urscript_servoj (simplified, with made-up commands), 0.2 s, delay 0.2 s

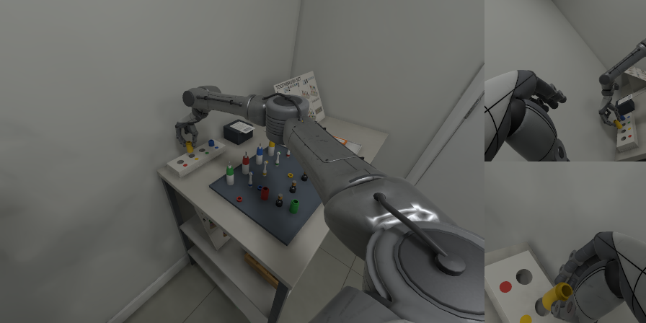R joints 82 43 -75 53 105 -52 -22, 857 -232 100, -1 0 -100, 73 68 0, 19, tips 16 32 134, 26 67 135, 7 69 135, -11 47 60. L joints 43 31 24 133 80 -93 4, 561 226 369, 42 -51 -75, -44 61 -66, 104, tips 9 10 133, 25 -112 135, 6 -113 135, -11 -113 131. Torso joints 675. Base. Head -32 37. Camera 130 -46 547, 67 -42 -61, -53 -85 0
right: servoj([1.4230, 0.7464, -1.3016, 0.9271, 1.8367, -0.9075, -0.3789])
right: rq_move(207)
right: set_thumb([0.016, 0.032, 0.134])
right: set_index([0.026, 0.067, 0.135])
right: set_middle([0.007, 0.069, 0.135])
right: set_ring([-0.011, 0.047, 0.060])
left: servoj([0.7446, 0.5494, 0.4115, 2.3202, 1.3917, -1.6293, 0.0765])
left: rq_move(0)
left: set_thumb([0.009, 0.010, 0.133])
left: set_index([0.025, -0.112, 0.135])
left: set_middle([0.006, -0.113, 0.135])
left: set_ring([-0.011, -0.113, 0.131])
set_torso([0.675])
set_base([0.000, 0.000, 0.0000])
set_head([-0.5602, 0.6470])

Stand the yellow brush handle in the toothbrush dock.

right: servoj([1.3956, 0.7373, -1.2985, 0.9249, 1.8213, -0.8781, -0.3883])
right: rq_move(244)
right: set_thumb([0.016, 0.046, 0.130])
right: set_index([0.025, 0.061, 0.133])
right: set_middle([0.007, 0.061, 0.132])
set_base([0.000, 0.000, 0.0005])
set_head([-0.5591, 0.6469])
